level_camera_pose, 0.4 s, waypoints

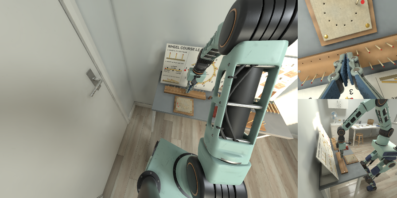R 292 587 457, 1 100 0, -98 1 22, 1. Camera 648, 0 84 54, 100 0 0
R573647364501600500402501522001

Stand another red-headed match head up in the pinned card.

R573635362501600500404501529000
